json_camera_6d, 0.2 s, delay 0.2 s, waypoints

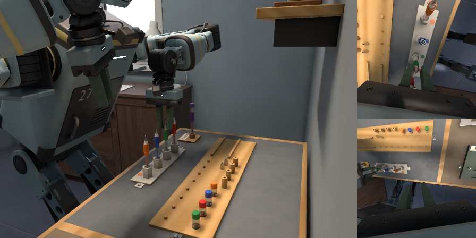R -157 -46 607, 12 86 50, -15 51 -84, 26. L -44 20 928, 2 95 30, -91 -10 39, 21. Base. Camera 414, -2 -95 -30
{"right": {"position": [-0.157, -0.046, 0.607], "rotation": [0.981, -0.028, -0.191, -0.150, 0.515, -0.844], "gripper": 0.026}, "left": {"position": [-0.044, 0.020, 0.928], "rotation": [-0.407, 0.280, -0.870, -0.913, -0.100, 0.395], "gripper": 0.021}, "base": [0.000, 0.000, 0.000]}

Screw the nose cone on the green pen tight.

{"right": {"position": [-0.157, -0.045, 0.607], "rotation": [0.981, -0.023, -0.192, -0.153, 0.517, -0.842], "gripper": 0.026}, "left": {"position": [-0.043, 0.020, 0.927], "rotation": [0.479, 0.252, -0.841, -0.877, 0.160, -0.452], "gripper": 0.020}, "base": [0.000, 0.000, 0.000]}
